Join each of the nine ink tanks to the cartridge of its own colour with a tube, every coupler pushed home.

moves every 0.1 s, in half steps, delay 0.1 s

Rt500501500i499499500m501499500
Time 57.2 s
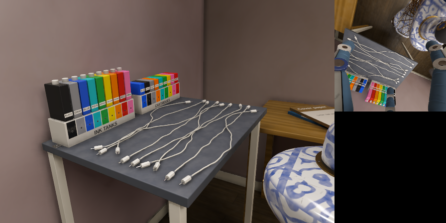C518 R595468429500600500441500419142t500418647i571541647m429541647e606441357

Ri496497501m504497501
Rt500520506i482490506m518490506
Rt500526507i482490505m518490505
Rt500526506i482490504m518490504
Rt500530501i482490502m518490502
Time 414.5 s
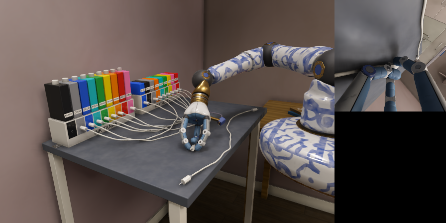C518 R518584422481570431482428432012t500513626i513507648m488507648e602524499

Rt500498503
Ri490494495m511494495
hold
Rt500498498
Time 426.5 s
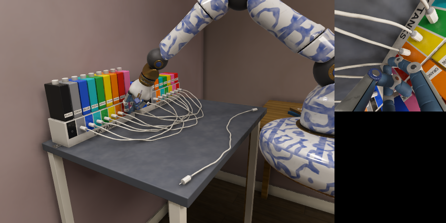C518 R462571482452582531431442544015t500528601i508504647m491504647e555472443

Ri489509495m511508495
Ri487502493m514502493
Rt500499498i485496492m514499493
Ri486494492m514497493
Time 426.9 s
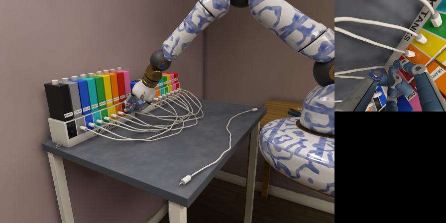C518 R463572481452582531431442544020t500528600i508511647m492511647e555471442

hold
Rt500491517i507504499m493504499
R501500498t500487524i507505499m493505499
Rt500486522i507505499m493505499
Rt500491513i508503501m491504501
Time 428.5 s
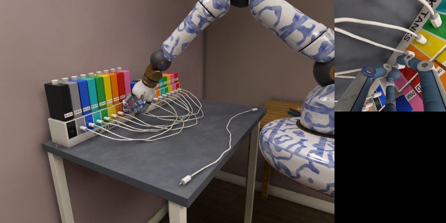C518 R464571481452582531431442544023t500512627i520512647m480512647e556471441

R535464456501488503500
R544464436501476503500
R546470426501468503500t500500501
R546478419503464503500t500499501
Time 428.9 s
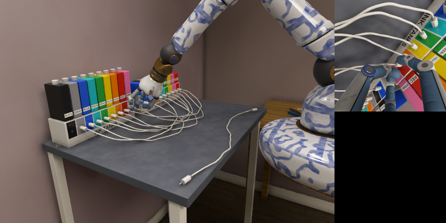C518 R472564468445580525427440532023t500513627i520512647m480511647e565460436

R543484416500464504500t500499501
R541490415500464504500t500499502
R541492415500464504500
R539494415500462504500
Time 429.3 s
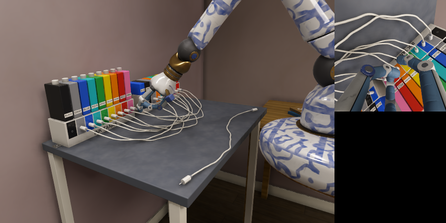C518 R481561450438578510423437511022t500511629i520512647m480511647e574453431

R538496414498462504500e531482489
R538500414498464504500t500501498e525484487
R538502412498464504500t500501497e522488489
R538500414498464504500
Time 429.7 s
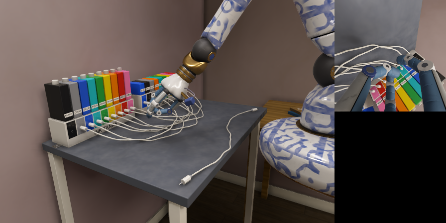C518 R489560431435576493425435491022t500512627i520512647m480511647e580450427

R538500414498462506500
R536502413498462506500t500500499
R535502415498462504500
R535504415497464503500
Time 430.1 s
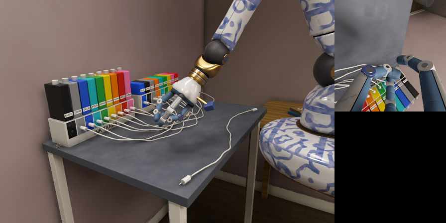C518 R496560413437573475433432471023t500512626i520512647m480511647e583448425

R537504416496464505500t500500501
R535506415496462505500
R535508415497462503500
R535514415497464503500t500500501
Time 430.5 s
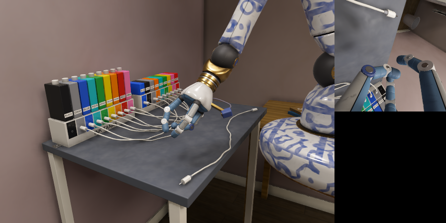C518 R504562394443571458444429456023t500512627i520512647m480511647e582448424

R531522424497470503500
R525530439497478503500t500499502
R516528461497486501500
R509514484t500499502
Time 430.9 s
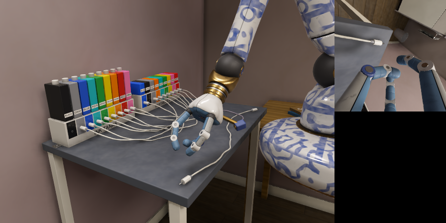C518 R510567380450569447454428449022t500512629i520512647m480511647e576451423

Rt500500501
Rt500501498
Rt500501497
R500512500
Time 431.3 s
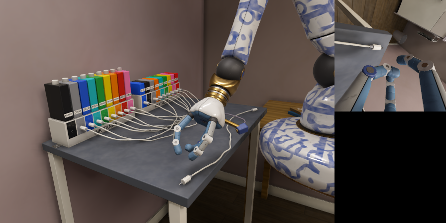C518 R510567380451569447454428449022t500512628i520512647m480511647e575451423

R500534500
R500554500t500500499
R499566502
R502560501
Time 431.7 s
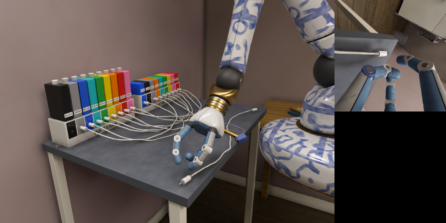C518 R510576380451569447454427449023t500512626i520512647m480511647e569455423

R502546501
R502528501t500500501
R500512500
hold
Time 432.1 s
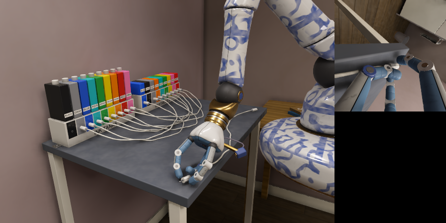C518 R511584380451569447454428448024t500515625i520512647m480511647e559462423

Rt500497503
Rt500497503
Rt500497504
Ri492495501m509495500
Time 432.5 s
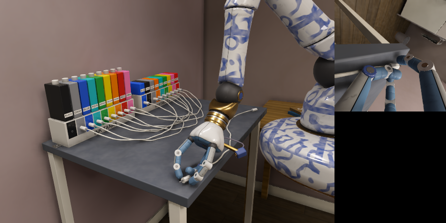C518 R511584380451570447454428448024t500515626i520512647m480511647e559462423

Rt500497502i492495500
Rt500498500i491494499m509494499
Rt500496501i489493497m511493497
Rt500498499i489492497m511492496
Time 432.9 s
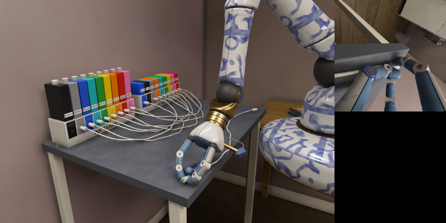C518 R511584380451569447454428448013t500514626i513508648m487508648e559462423

Ri490492495
Rt500499500i490493495m510493495
hold
hold
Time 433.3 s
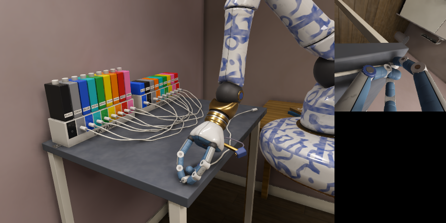C518 R510584380451569447454427449012t500513625i513507648m488507649e559462423

hold
Rt500511487
Rt500514484
Rt500511486
Rt500505490
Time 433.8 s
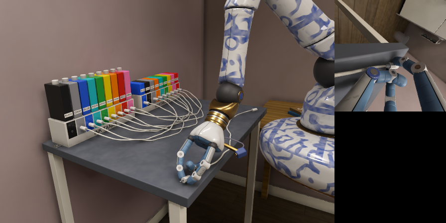C518 R510584380450568446455427449020t500526610i513507649m488507649e559462424

Rt500502493
Rt500501494
Rt500501497
hold
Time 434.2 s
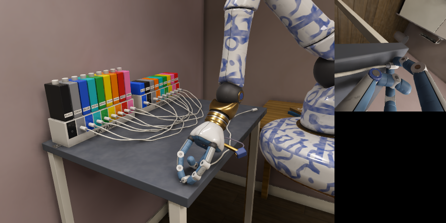C518 R510584380450568446455427449022t500528602i513507648m488507649e559462424

hold
R497482501501504498500
R490454504501508498500
R475432513503518497500
R460430524503528497500i490499496m509499496
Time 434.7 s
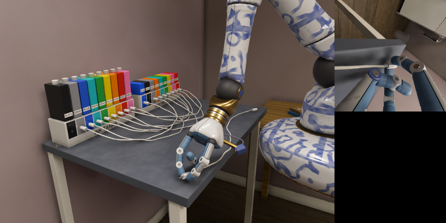C518 R509579380449569448453427450020t500529602i513503648m488503648e563459423

R444440531503534497500
R435454536504536495500t500499498
R430466538502538494500
R428474539502538496500
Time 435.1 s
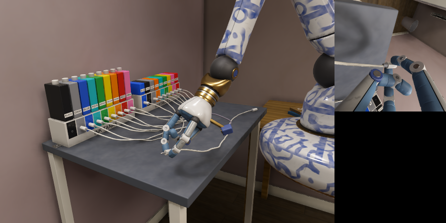C518 R496566388440572465438431463019t500528601i513502648m488502647e575451420

R425480540502538496500
R424486542504538495500
R423490544504538495500
R423492544502540496500
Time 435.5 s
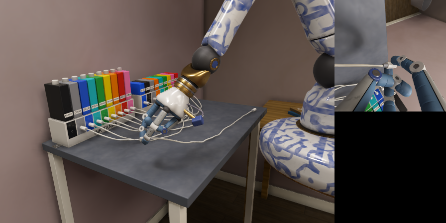C518 R482562396436574481429433478019t500528600i513502648m488502647e572452417

R423494544502540496500
R423496544502538496500
R423498544502538496500
R423498546502538496500
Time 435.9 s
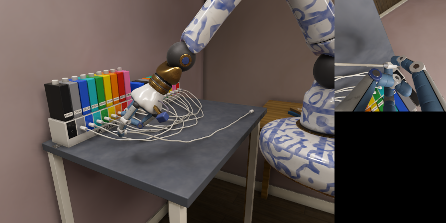C518 R464561407436577501423436502019t500528601i513502648m488502647e563459406

R422500543502538496500
R422504543502538496500e444558468
R421508545500538496500e440568477
R420514547500538496500e435580484
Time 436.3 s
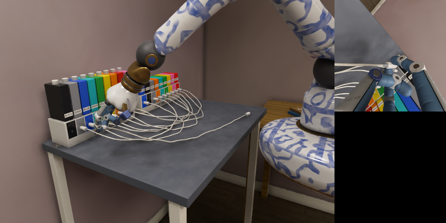C518 R450561415441579516423439521019t500528600i513502648m488502647e555467400

R422522543500536496500
R424532542499532497500
R439540538500520500500
R456540527502510501500
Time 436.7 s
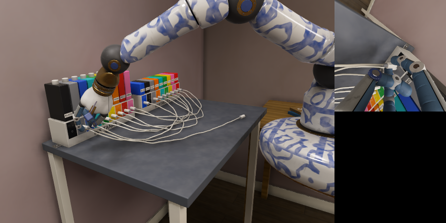C518 R434565425451582529429443542019t500528600i513502648m488502647e541486400

R478526517
hold
hold
hold
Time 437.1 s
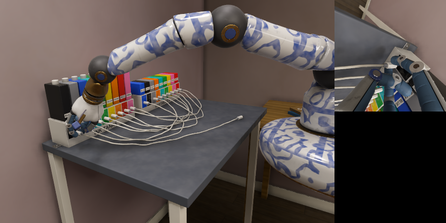C518 R428571429452582532431443544019t500528600i513502648m488502647e535497402

R497502503498500499500
R493502506498502499500
R490502509
R488498508
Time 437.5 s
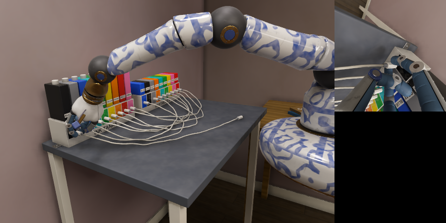C518 R427572429453582532431443545019t500528600i513502648m488502647e534499404

R489498506
R491500507
R494500504
hold
